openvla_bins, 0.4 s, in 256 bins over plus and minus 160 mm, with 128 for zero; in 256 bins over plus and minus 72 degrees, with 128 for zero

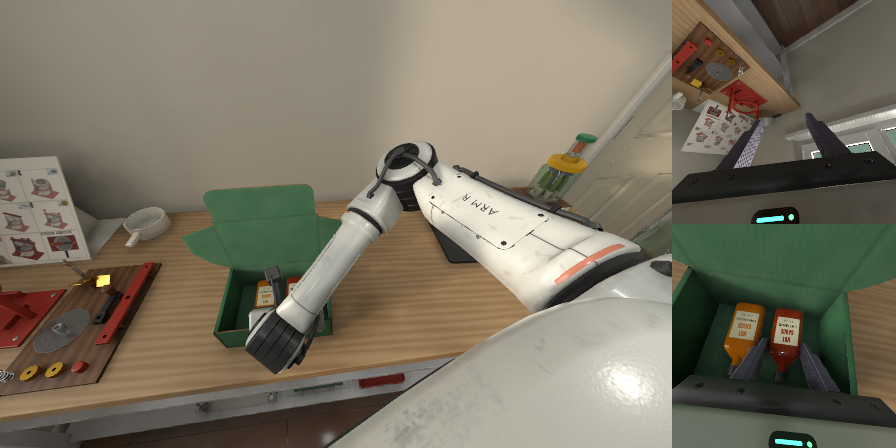R -98 200 553, -7 18 98, 99 -8 9, 59. L -591 199 81, -67 37 64, -30 65 -69, 80. Base. Head -27 43. Camera 549, 0 -73 -69

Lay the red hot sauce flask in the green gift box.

128 126 122 128 128 128 118 128 128 128 128 128 128 159 128 128 128 128 128
